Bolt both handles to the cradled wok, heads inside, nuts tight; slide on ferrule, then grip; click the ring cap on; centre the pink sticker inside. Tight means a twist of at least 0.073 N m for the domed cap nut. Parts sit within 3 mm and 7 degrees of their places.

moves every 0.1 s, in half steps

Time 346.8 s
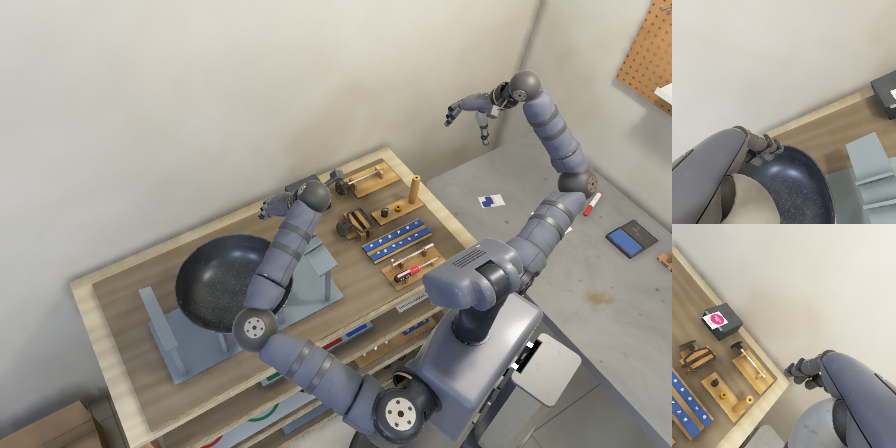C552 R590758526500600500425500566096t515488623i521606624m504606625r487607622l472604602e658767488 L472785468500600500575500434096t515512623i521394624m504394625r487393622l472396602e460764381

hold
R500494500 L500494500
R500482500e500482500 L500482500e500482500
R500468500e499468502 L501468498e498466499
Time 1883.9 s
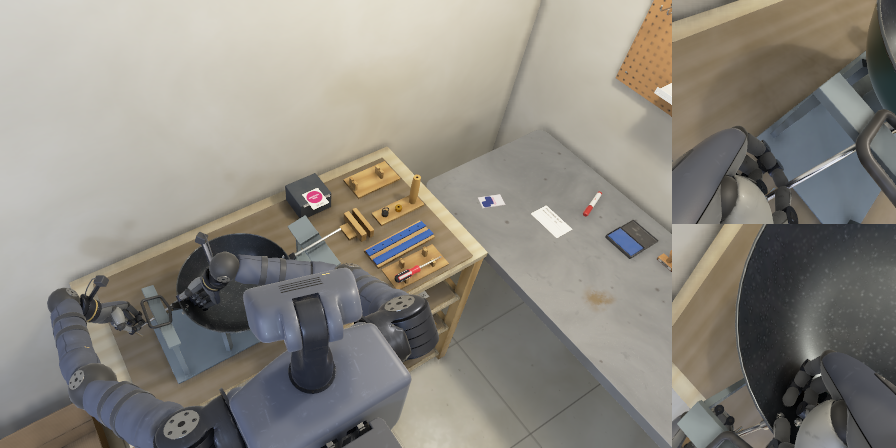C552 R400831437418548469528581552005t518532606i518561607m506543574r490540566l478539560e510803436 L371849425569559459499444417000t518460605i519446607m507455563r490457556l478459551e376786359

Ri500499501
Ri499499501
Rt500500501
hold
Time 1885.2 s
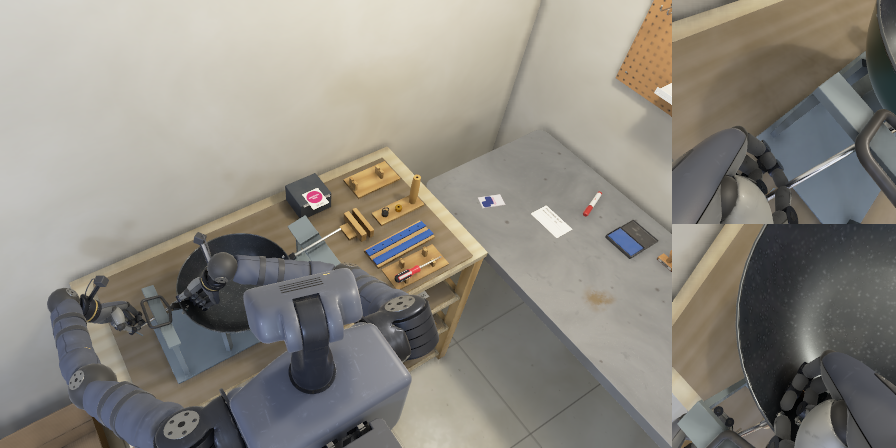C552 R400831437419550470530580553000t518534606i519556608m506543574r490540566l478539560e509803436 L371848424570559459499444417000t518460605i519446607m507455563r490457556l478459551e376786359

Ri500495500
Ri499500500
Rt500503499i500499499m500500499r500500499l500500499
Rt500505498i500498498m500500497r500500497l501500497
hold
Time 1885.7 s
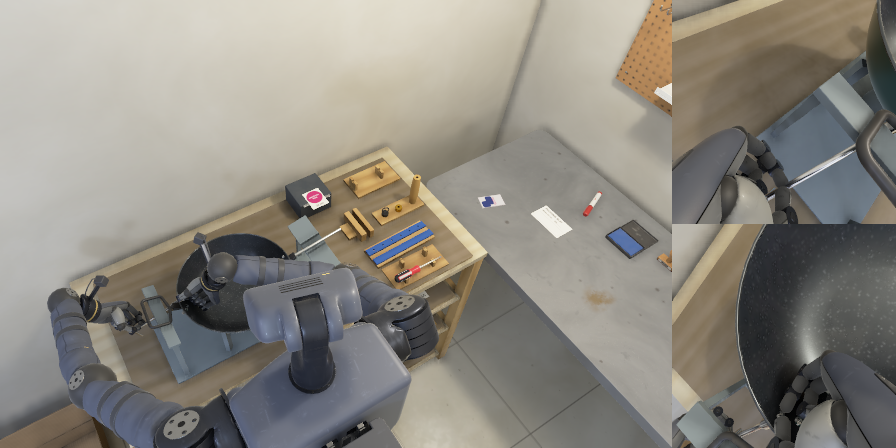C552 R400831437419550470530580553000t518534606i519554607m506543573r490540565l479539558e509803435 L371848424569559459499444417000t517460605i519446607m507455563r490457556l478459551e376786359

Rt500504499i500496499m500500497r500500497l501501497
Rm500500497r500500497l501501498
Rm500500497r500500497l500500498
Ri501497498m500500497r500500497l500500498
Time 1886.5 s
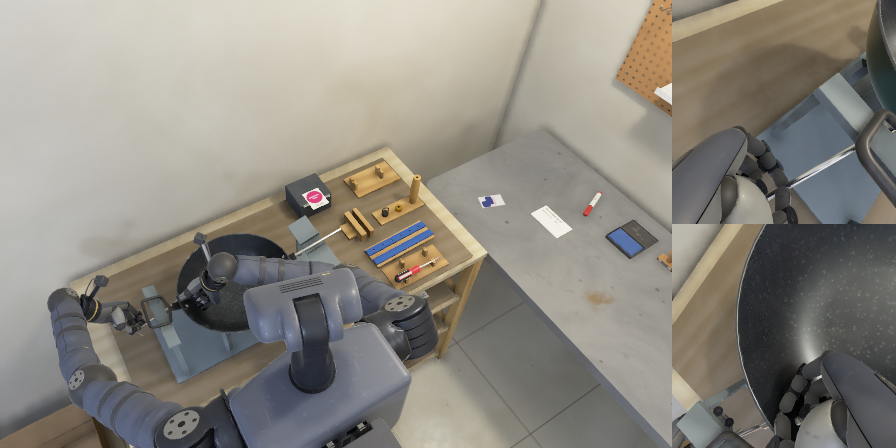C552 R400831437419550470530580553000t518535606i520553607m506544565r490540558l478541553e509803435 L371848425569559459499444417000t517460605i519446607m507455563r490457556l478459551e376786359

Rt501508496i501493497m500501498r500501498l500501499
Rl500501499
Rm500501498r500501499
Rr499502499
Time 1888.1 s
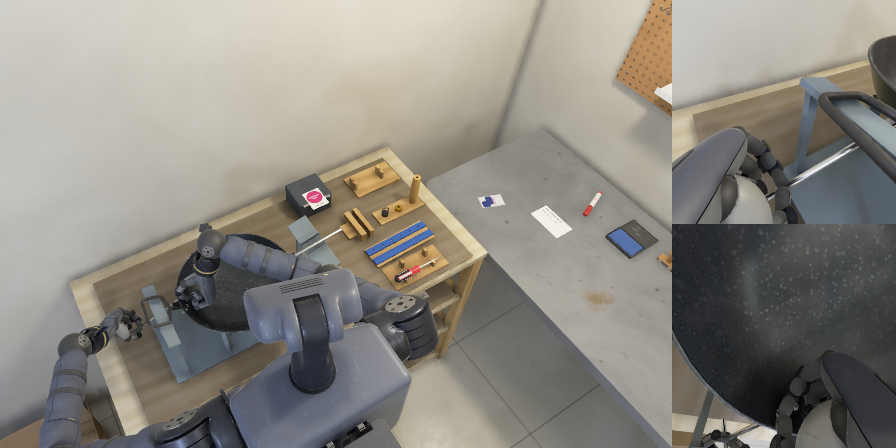C552 R400830436420550468555583493000t517536606i521548605m506545562r490543556l478542551e499800432 L371849426558580518534497406000t517460605i519446607m507455563r490457556l478459551e368793320

R498506499487506494500 L501502498533484510500
L501500498530484511500
L500500500530484511500
L502502501523486508500
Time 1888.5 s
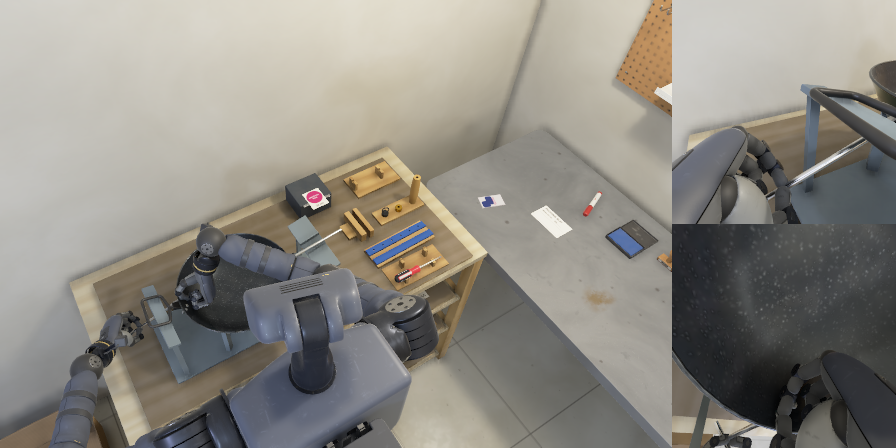C552 R400830436420550467556582490000t517537606i521548605m506545562r490543556l478542551e498800432 L371849426548577542544521413000t517460605i519446607m507455563r490457556l478459551e371797310

hold
L499500502504498502500
L499500502
hold
R499506502t502509496m500500501r500500501
Rt501504498i499502501m500499505r501498503l500500502
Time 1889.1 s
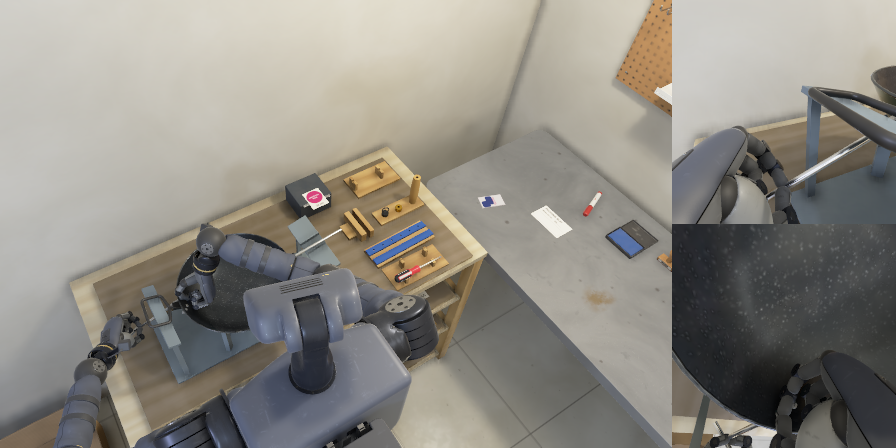C552 R400830436420550467556582490000t517537606i521548605m506545562r490543556l478542551e498800432 L371849427546576546546524414000t517460605i519446607m507455563r490457556l478459551e372798308

R501504503t501498500i498510503m500499506r500499505l501497505
R503504503t501496501i498514503m500498508r500499505l501496506
Rt501495500i498514502m500499507r500499504l501498506
Ri498507501m500500506r500500502
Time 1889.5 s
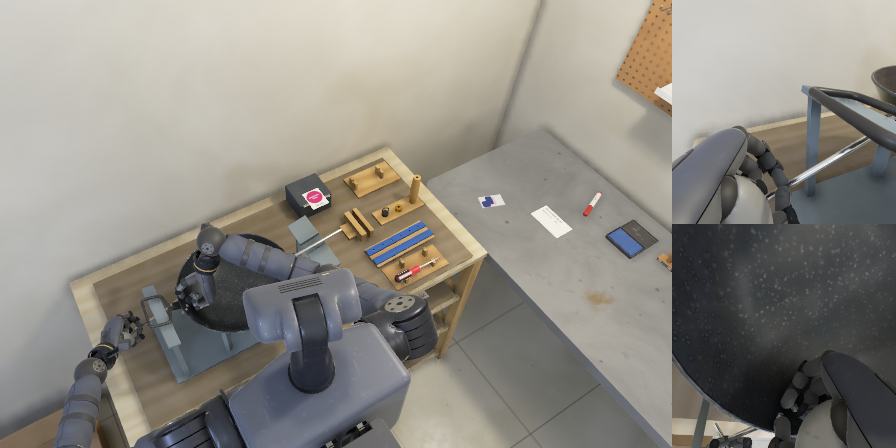C552 R400831437420551467556582490003t518533607i519561608m506543571r490541562l479538557e499800432 L371849427546576545546524414000t517460605i519446607m507455563r490457556l478459551e372798308

Rt500497500i499502500m500501503r500500502
Rt500499500i500499500r500500502 Lt504476485i508528469
Rt500501500r500500502
Ri500499500r500500502
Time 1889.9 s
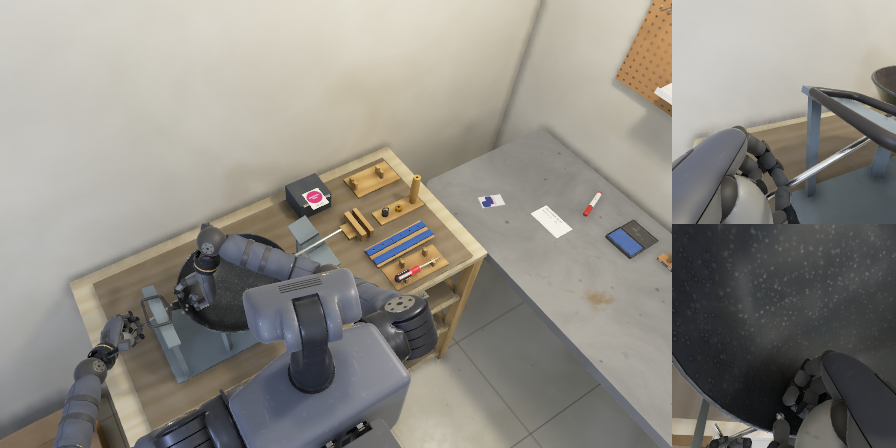C552 R400831437420550467556582490006t518531606i518562608m506543574r490541564l479539559e499800432 L371849427546576545546524414000t517460605i519446607m507455563r490457556l478459551e372798308

L501500498505496502500
Rr500499501 L503500499518490508500
L504500500530486511500
L504500500532484512500
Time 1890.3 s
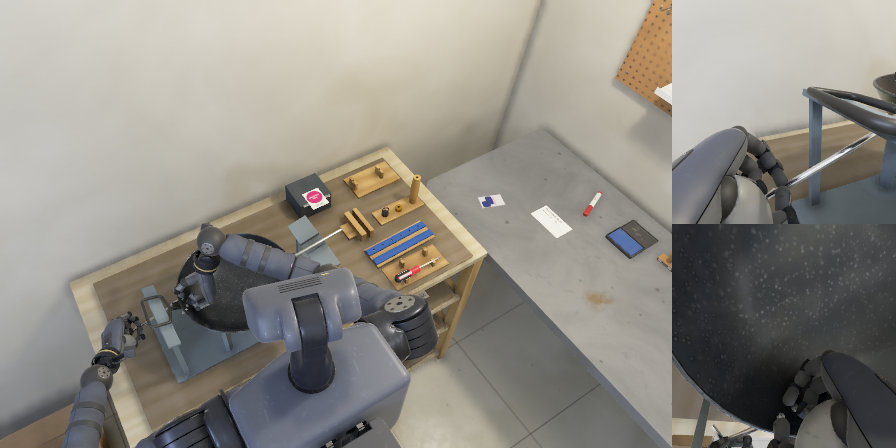C552 R400831437420550467556582490005t518533606i518562608m506543574r490540566l479539559e499800432 L371849427539572557549536421000t517460605i519446607m507455563r490457556l478459551e377803305

L504500500532482512500
L502498501532482512500
L503502499532480512500
L501502498531480514500
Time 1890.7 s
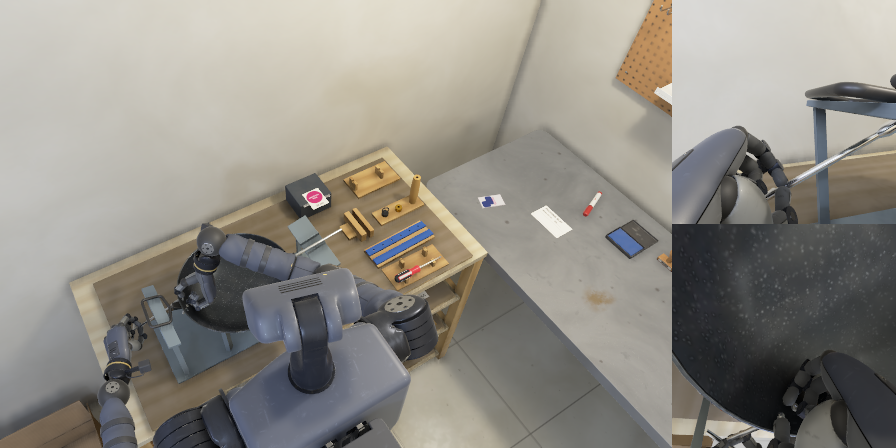C552 R400831437420550467556582490005t518533606i518562608m506543574r490540566l479539559e499800432 L370848428524559577555557439000t517460605i519446607m507455563r490457556l478459551e403825305

L502504496532482512500
L501502498532482512500
L501504498524486511500
L500502500513492506500
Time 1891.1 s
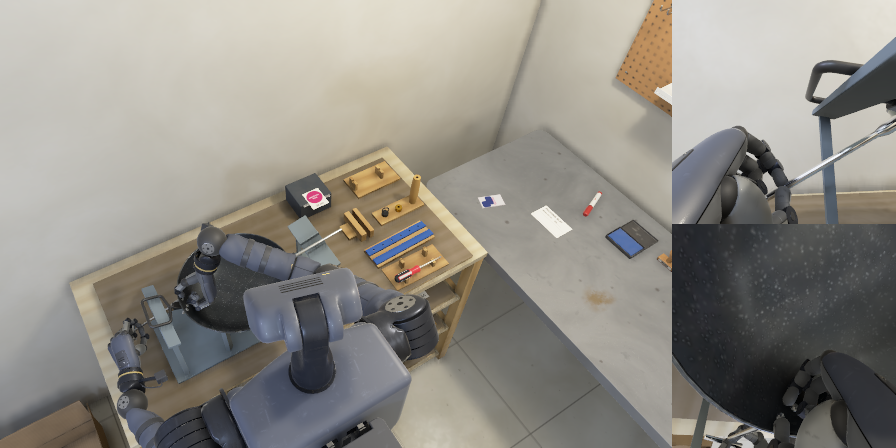C552 R400831437420550467556582490005t518533606i518562608m506543574r490540566l479539559e499800432 L370848428509543590556573460000t517460605i519446607m507455563r490457556l478459551e430834318

L498500499504498502500
hold
hold
R499500497t500501499i500498499
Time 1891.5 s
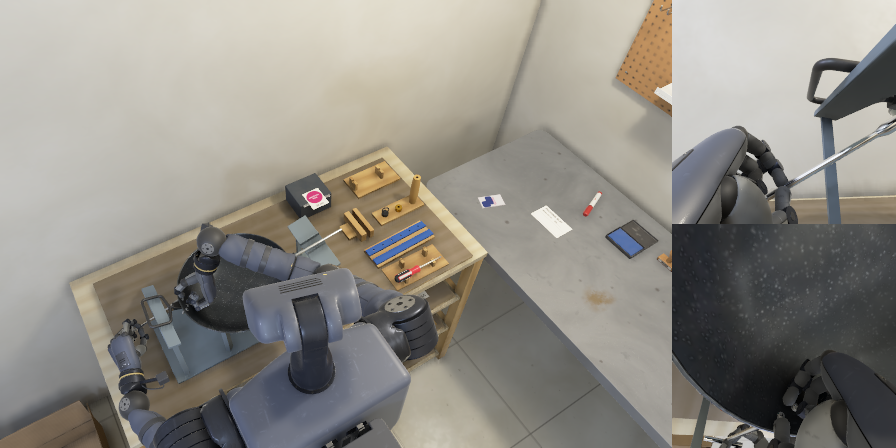C552 R400831436420550467556582490005t518533606i518562608m506543574r490540566l479539559e499800432 L370848428508541591556574462000t517460605i519446607m507455563r490457556l478459551e431834319

Rt500503498i500496498m500500498r500500498l500500499 L502498501498502499500
R501498498t500506497i501493497m500500497r500500497l501500497 L499498502486508496500
R501498498502500501500t500507497i501493497m500500497r500500497 L499498502475514491500
R500500500513494506500t500498501i500502501m500500502r500500502l500500502 L500498500470518489500e380464431
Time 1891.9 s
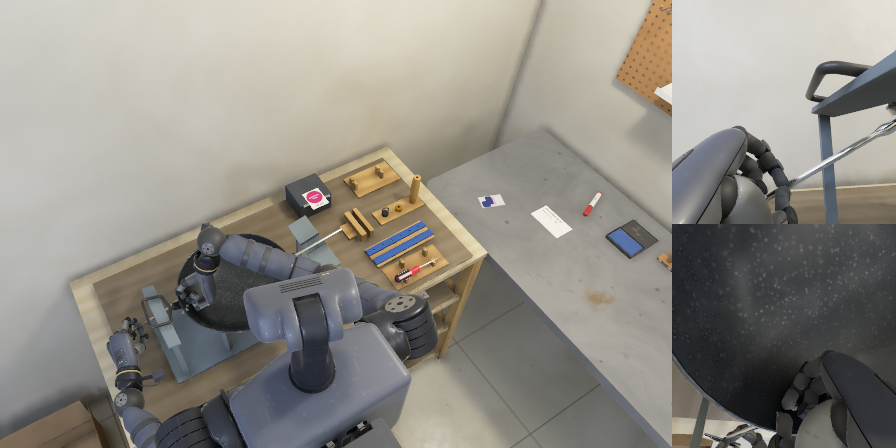C552 R400830436420550467556582490000t518538603i519556605m506543571r490540563l479539557e499800432 L370848428514549586556568452000t517460605i519446607m507455563r490457556l478459551e422832313

R500500500525486509500t500495503m500500502r500500502l500500502 L502498501470518489500
R502500501530484511500t500495503m500500502r500500502 L501496503470518489500
R502502501530482511500m500500501l500500501 L501496503470518489500e347404475
R502500501530482511500 L502498501470518489500
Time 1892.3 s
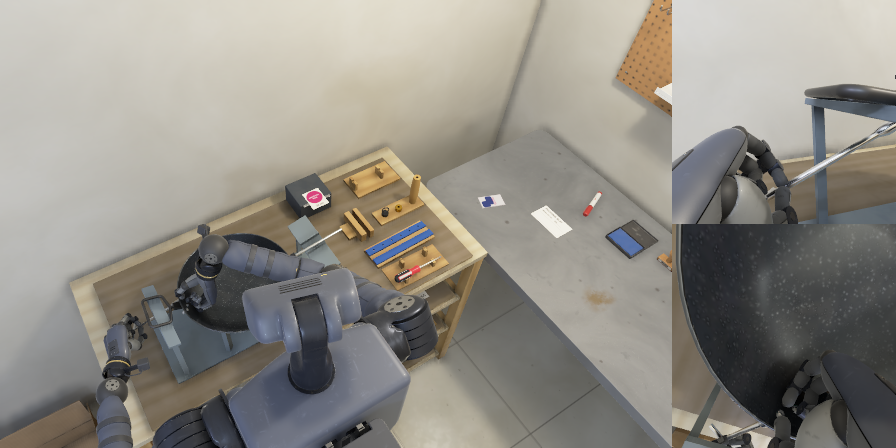C552 R400831436420551469549586514003t518534606i519560607m506543574r490540566l479539559e502801433 L371849428530565570553550431000t517460605i519446607m507455563r490457556l478459551e391817303

R500500500530484511500 L501500498469516486500
R500500500532484512500 L499500497468516488500
R500502500532482512500 L499500497468518488500
R500502500530482511500t499499501e524500511 L498502499468518488500e467460534
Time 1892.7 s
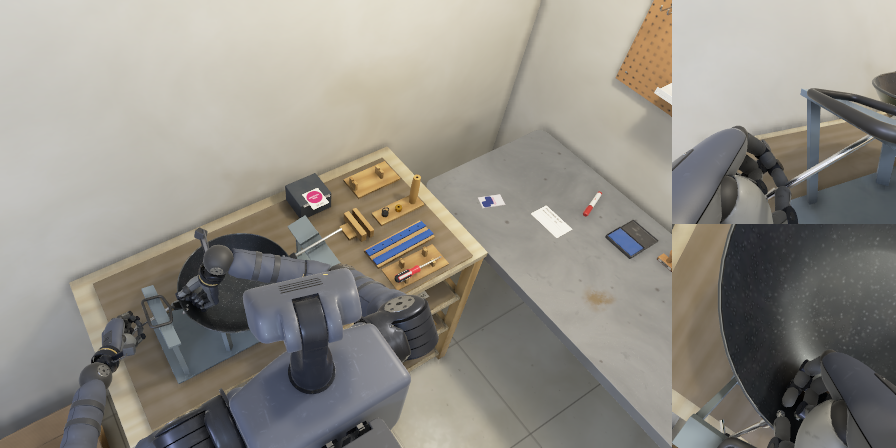C552 R400831437419551470538584540003t518534606i519560607m506543574r490540566l479539560e507803435 L371849427544575549547528416000t517460605i519446607m507455563r490457556l478459551e373800307

R500500500528484510500 L497502501468518488500
R500500500516490507500 L497500501468518488500
L499500502468518488500
R500500500500500500500 L499500502470518489500
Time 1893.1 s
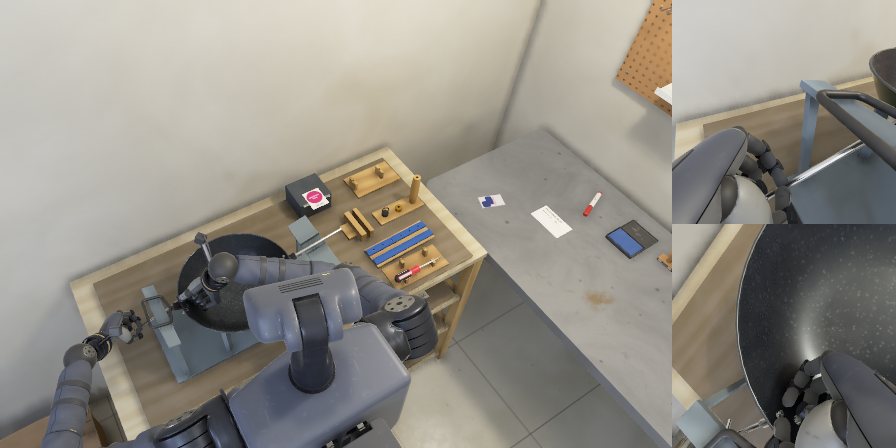C552 R400831437419550470530580553003t517533607i519560607m506543574r490540566l479539560e510803436 L371849426556579524536503407000t517460605i519446607m507455563r490457556l478459551e369795316

L499500502470518489500
L499500502470518489500
L499500502470518489500
L499500502470518489500
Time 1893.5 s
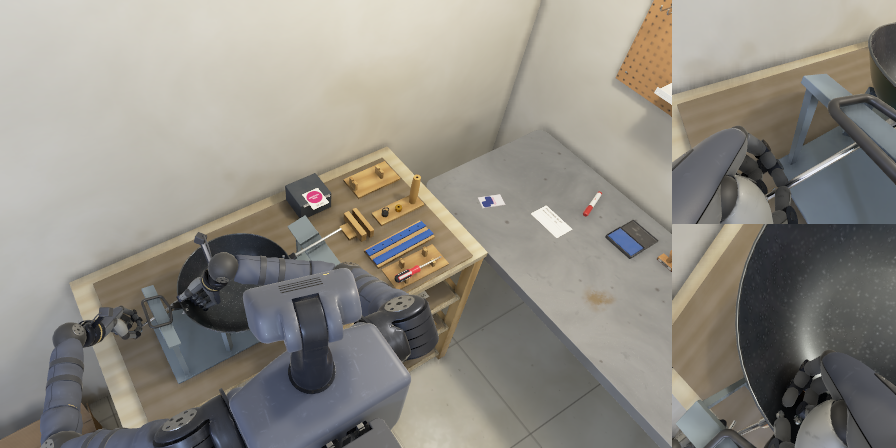C552 R400831437419550470530580553003t517533607i519560607m506543574r490540566l479539560e510803436 L371849426565576498523479405000t517460605i519446607m507455563r490457556l478459551e368793329

L499500502470518489500
Rt501500500 L499500502469518491500
L499500502469518491500
R498502499 L499500502470518489500
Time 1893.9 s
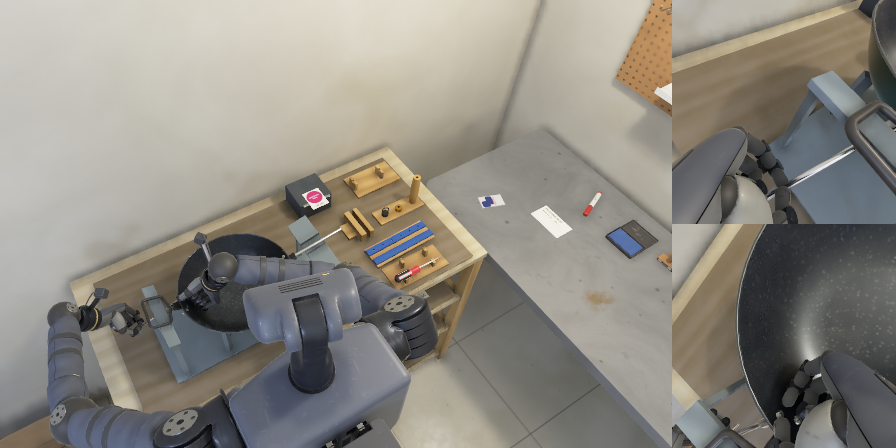C552 R400831437419550470530580553003t518533607i519560607m506543574r490540566l479539560e510803436 L371849425569567473508456410000t517460605i519446607m507455563r490457556l478459551e371790345

R496502498 L500500500472516490500
R496502498 L502500501481510494500
hold
hold
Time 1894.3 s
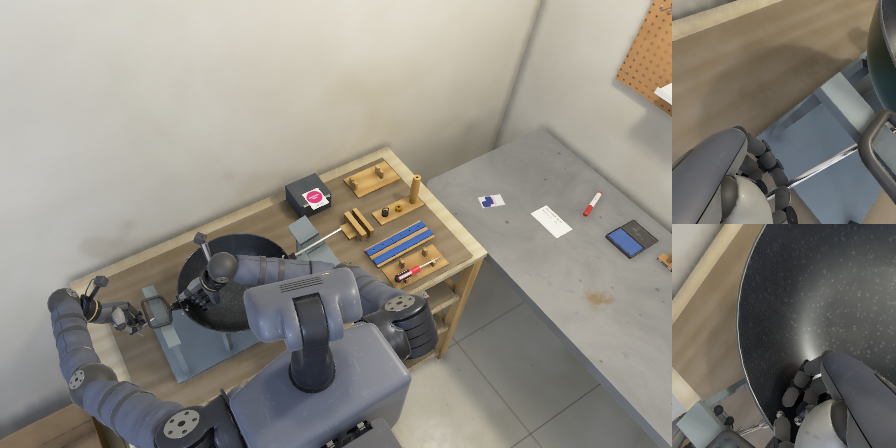C552 R400831437419550470530580553003t518533606i519560607m506543574r490540566l479539560e509803436 L372849425570559459499444417000t517460605i519446607m507455563r490457556l478459551e376786359

L498498499
R498502499
R498502499499500502500t499499501
R498502499498498504500
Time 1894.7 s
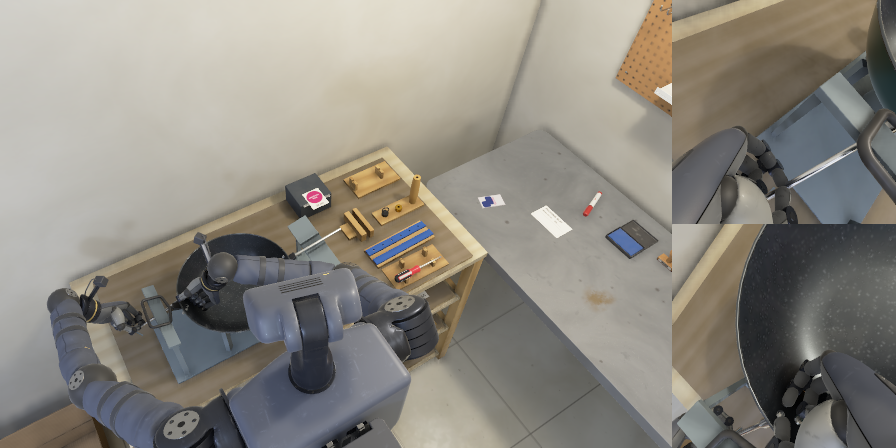C552 R400831437418550470529580552003t518534606i519560607m506543574r490540566l479539560e510803436 L371849424570559459499444417000t517460605i519446607m507455563r490457556l478459551e376786359

hold
hold
R499502497499500502500
R499502497498500504500
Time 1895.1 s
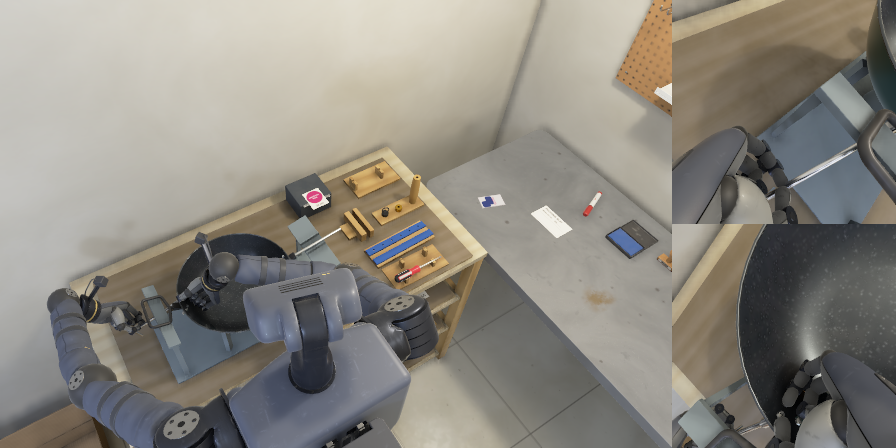C552 R400831437418548469528581552003t517533606i519560607m506543574r490540566l479539560e510803436 L371849425570559459499444417000t517460605i519446607m507455563r490457556l478459551e376786359

hold
Ri499500501
R498500499
Ri499501501
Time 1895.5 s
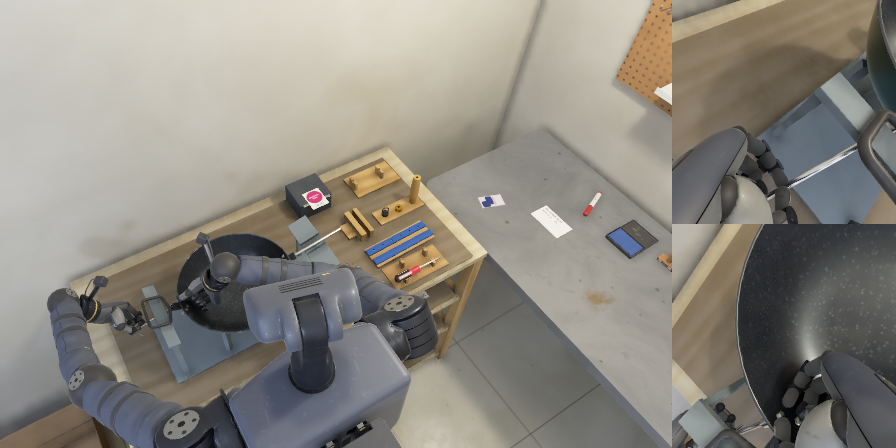C552 R400831437417547469527581552003t517533606i518560607m506543574r490540566l479539560e511804436 L371849425570559459499444417000t517460605i519446607m507455563r490457556l478459551e376786359

Rt500504500i500497501
Rt500505500i500496501
hold
Rt500498499i500495500
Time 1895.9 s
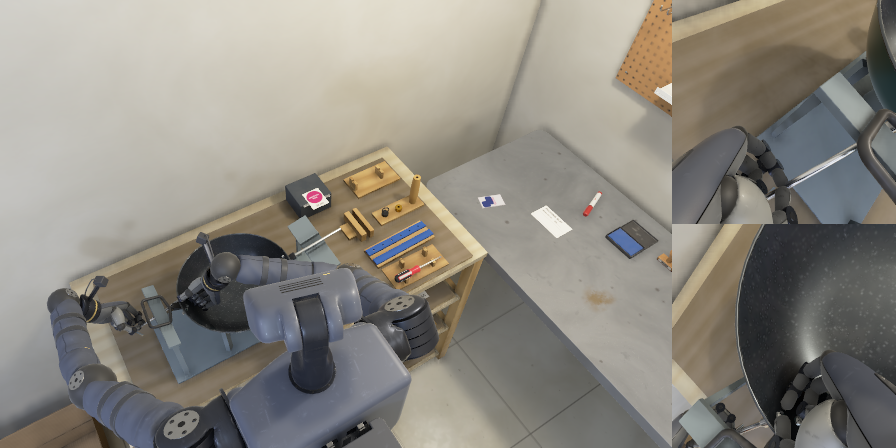C552 R400831437417547469527581552000t517536607i518557608m506543574r490540566l479539560e511804436 L371849424570559459499444417000t517460605i519446607m507455563r490457556l478459551e376786359

Ri500495500
Ri500495500
Rt500502499i500499499l500500499 Li508528468
Rt501505498i501498498m500500497r500501498l501500498
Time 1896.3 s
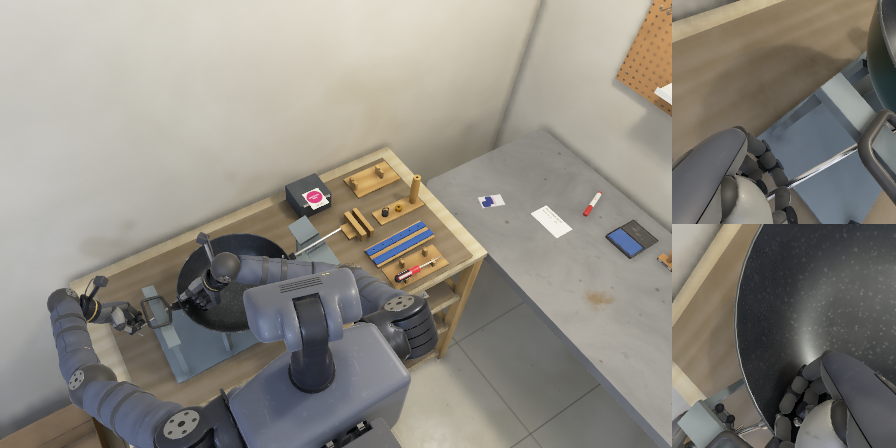C552 R400831437417547469527581552000t517534606i519553607m506543574r490540566l479539559e511804436 L371849425570559459499444417000t517460605i519446607m507455563r490457556l478459551e376786359

Rr500500497l501500497
Rt501504499m500500497r500500497
Ri500497499m500500497r500500497l500500497
Rm500500497r500500497
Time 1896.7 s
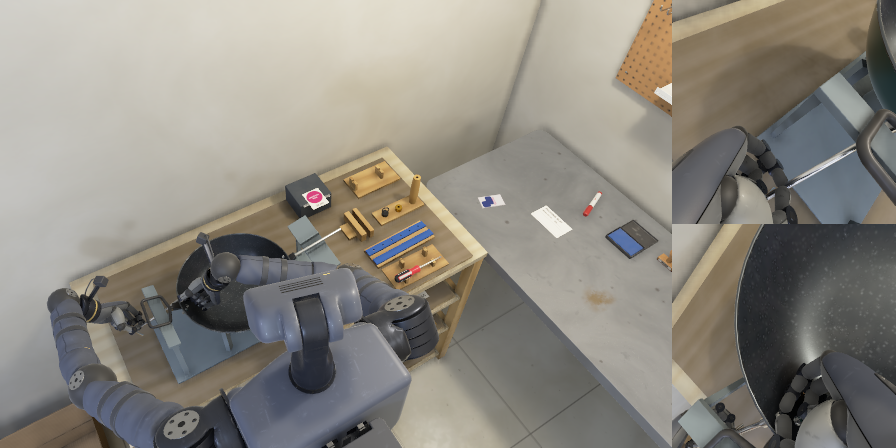C552 R400831437417547469527581552000t518536605i519553607m506543570r490540562l479539556e511804436 L371849425570559459499444417000t517460605i519446607m507455563r490457556l478459551e376786359

Rm500500497l500501498
R496502498m500500497r500501498
hold
Rm500501498l500501499
Rt500503499r499501499
hold
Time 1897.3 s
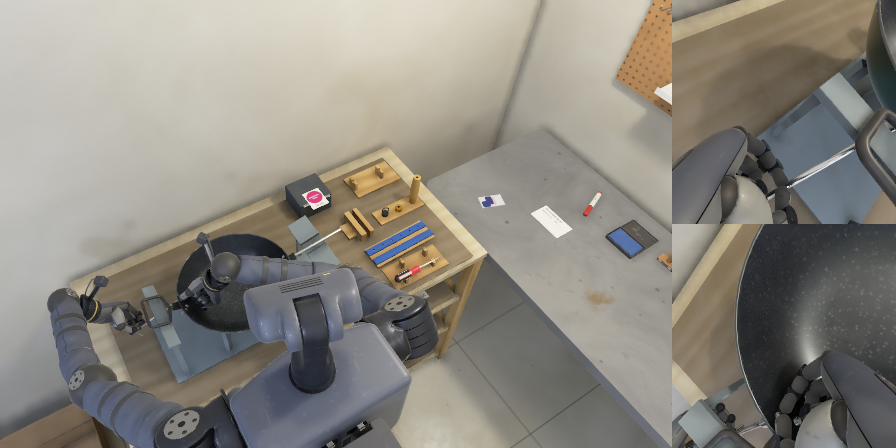C552 R400831437417547469527581552000t518536606i519553607m507544566r490541559l478541554e511804436 L371849425570559459499444417000t517460605i519446607m507455563r490457556l478459551e376786359

Rm500500501
hold
Rr500500501l501500501
Rm500500501
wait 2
R497502497487506494500 L498500499513494506500
R497500497474514490500 L499500497526486510500
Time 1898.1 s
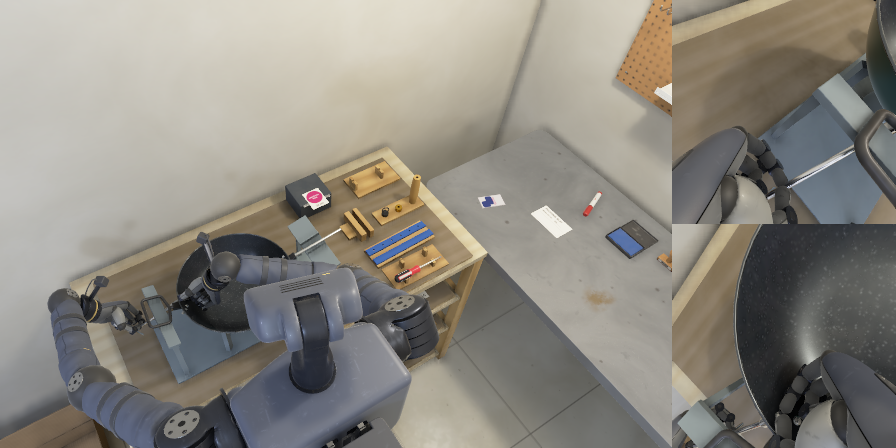C552 R400831437417547469529583548000t517536606i519553607m507544567r490541560l479541554e510804435 L372849425569562462501447415000t517460605i519446607m507455563r490457556l478459551e374787356

R495500496468516488500 L499500493530482511500
R495500496468516488500 L500500496530482511500e474514412
R497500497468518488500 L499500497530482511500
R496500498468518488500 L499500497531482509500
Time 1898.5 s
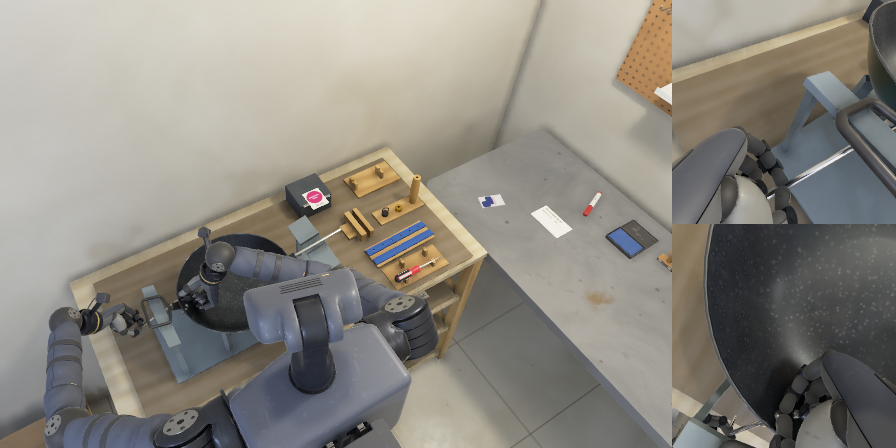C552 R400831436417547468541588524000t517536605i519552606m507544567r490541560l479541554e506803434 L371849425566573486516468407000t517460605i519446607m507455563r490457556l478459551e368791336

R496500498470518489500 L499500497531484509500
R496500498470518489500 L501500498530484511500
R496502498468516488500 L501500498530482511500
R496502498471516487500 L501500498530482511500
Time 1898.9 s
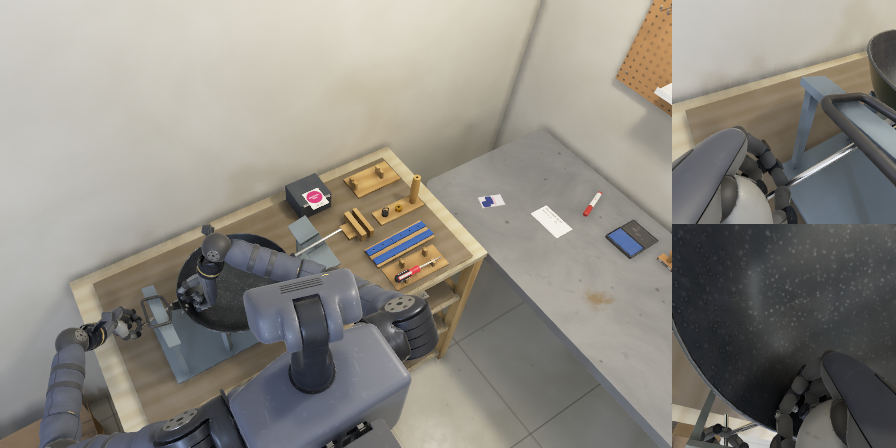C552 R400830436417546468550587498000t517536605i519552606m507544567r490541560l479541554e502802432 L371849426560579512530491405000t517460605i519446607m507455563r490457556l478459551e368794321

R496502498482510492500 L501502498530484511500
Rt502503499i500500501 L501502498530484511500
L501500498530484511500t504477486
L501500498528484510500
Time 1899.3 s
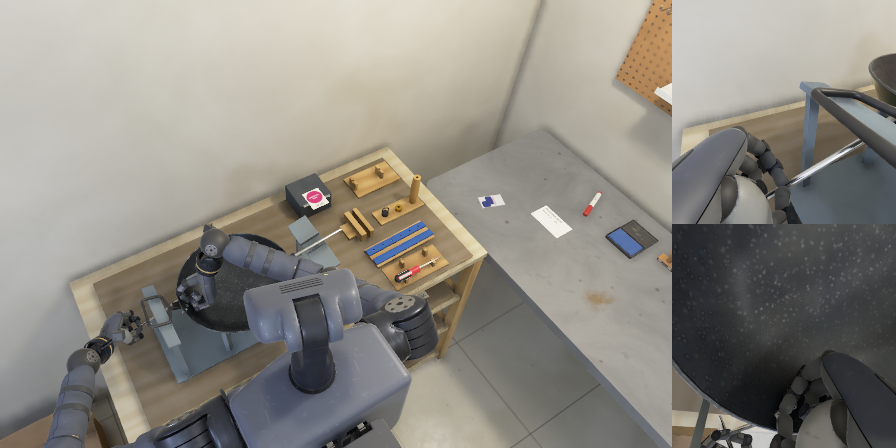C552 R400830436418547468552584489000t517537605i520551606m507544567r490541560l479541554e500802432 L371849426550579536542515410000t517460605i519446607m507455563r490457556l478459551e370796311

L500500500519490506500
Rt500503500i500498500 L500500500
R497502501m500500499r500500499l500500499
Rt500504499i500497499r500501498
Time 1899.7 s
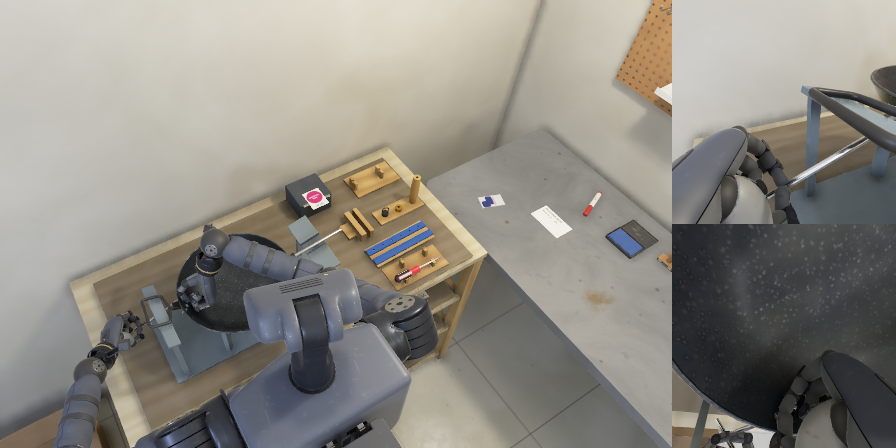C552 R400830436418547468552584489000t517539604i520550606m507544567r490541559l479541554e500802432 L371849427546576545545523414000t517460605i519446607m507455563r490457556l478459551e372798308

R500500500t501505499i501496499m500500498l500500498
Rt501505498m500501498r500501498
Rt501506498i501495498m500501498r500501498l500501498
Rm500501498
R500500500
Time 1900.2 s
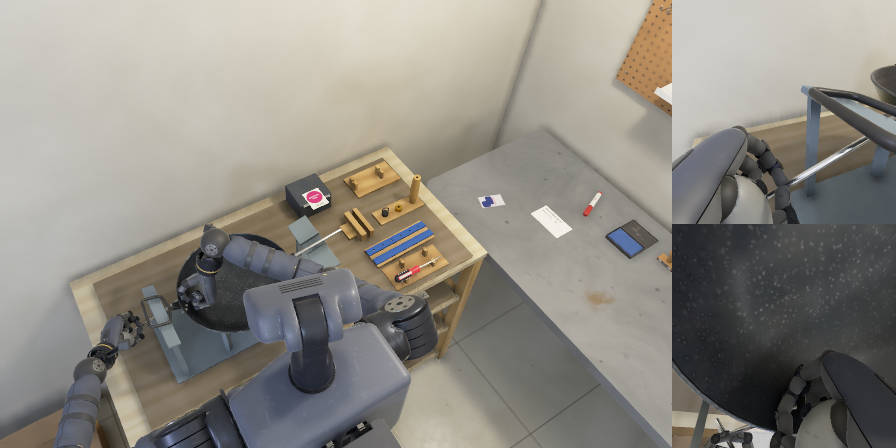C552 R400830436418547468552584489000t517539605i520550606m507545563r490543557l478542551e500802432 L371849427546576545545523414000t517460605i519446607m507455563r490457556l478459551e372798308

Rr500500499
Rt501506497i500495497
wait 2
Rt501504498i501497498m500499501r500500501
R497502501t501499499i500504500m500499504r500499504l500499501
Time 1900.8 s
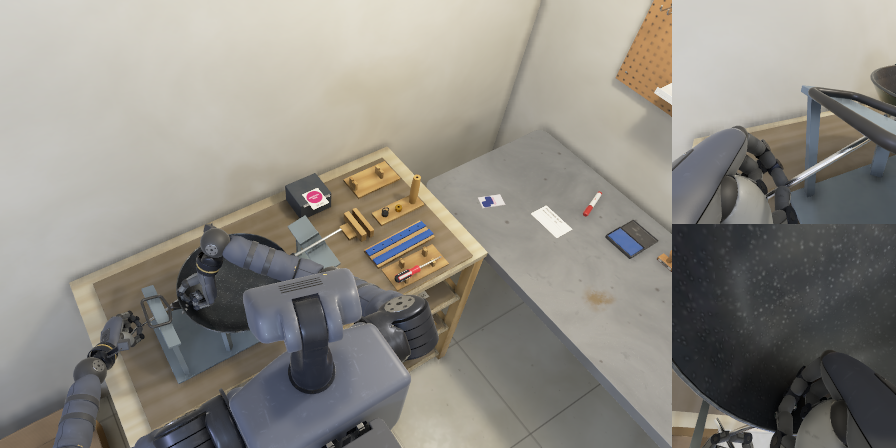C552 R400830436418547468552584489000t517539605i520550606m507545563r490543556l478542551e500802432 L371849427546576545545523414000t517460605i519446607m507455563r490457556l478459551e372798308

Rt500493501i499511501m500499508r500497506l500499504
Rt500491502i498512502m500500506r500499505l501498507
R498500499m499500506
Rt500494502m500500504r500500502
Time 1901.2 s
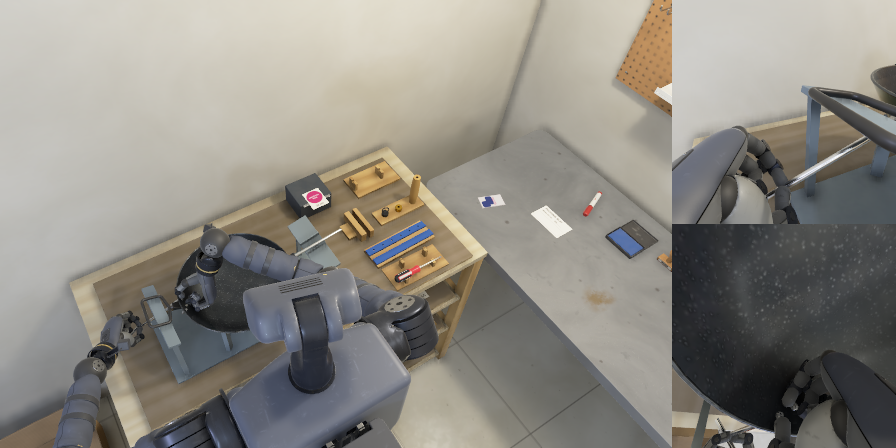C552 R400830436418547468552584489005t517532606i518561608m506544571r490541562l479540557e500802432 L371849427546576545545523414000t517460605i519446607m507455563r490457556l478459551e372798308

Rt500499500m500500502r500500502l500500502
R503500499t500501500m500500502r500500502
R503498497t500502499i500499499m500500501r500500502
R503498497t501505498i501495498m500500498r500500499l501500498
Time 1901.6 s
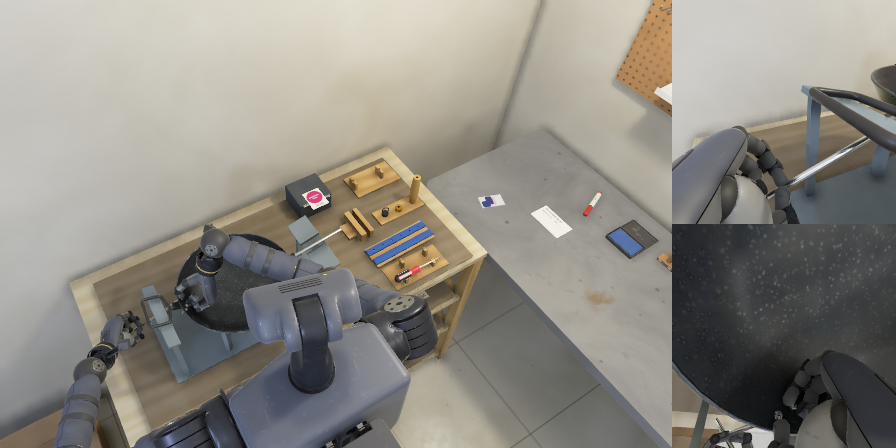C552 R400830436418547468552584489006t517532606i518562607m506544574r490541565l478540559e500802432 L371849427546576545545523414000t517460605i519446607m507455563r490457556l478459551e372798308

R503498497t500501500i500499500m500499500r500499501l501500500
Rm500500501
Rr500500502
hold
Ri500501500
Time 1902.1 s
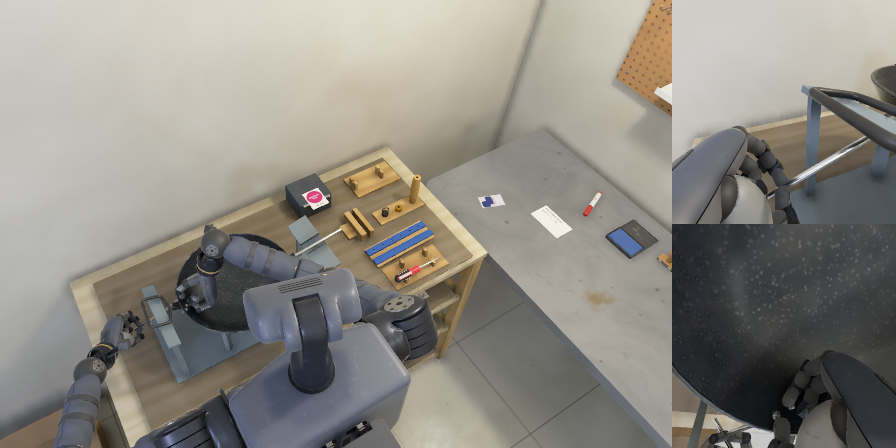C552 R400830436418547468553584489005t517532606i518561608m506544574r490540566l479540559e501802432 L371849427546576545545523414000t517460605i519446607m507455563r490457556l478459551e372798308

L501500498509494504500
L503500499522488510500
L504500500530484511500
L504500500532484512500
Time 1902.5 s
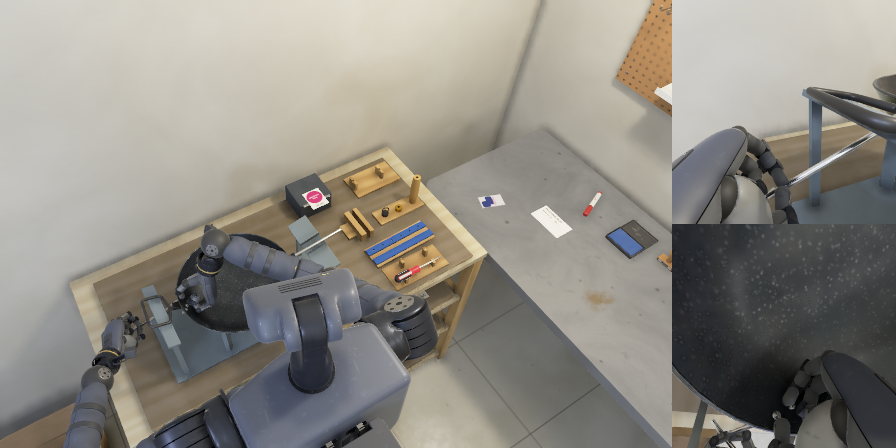C552 R400830436418547468553584489005t517532606i518562608m506544575r490540566l479540559e501802432 L371849427538572558550537421000t517460605i519446607m507455563r490457556l478459551e377804304

L504500500532482512500
L503500499532482512500
L501500498532482512500
L501502498532482512500
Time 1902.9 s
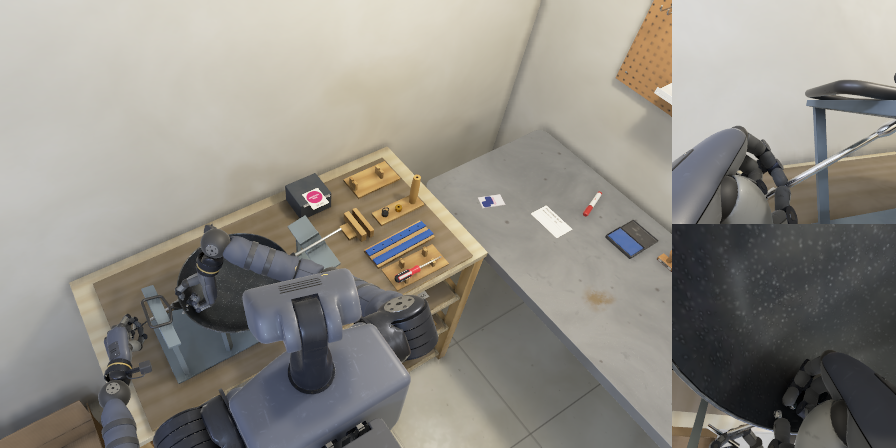C552 R400830436418547468552584489005t517532606i518562608m506544575r490540566l479540559e501802432 L370848428524559578555558440000t517460605i519446607m507455563r490457556l478459551e405825305

L501504498531480514500
L501504498531480514500
L501502498522486510500
L500500500511494505500
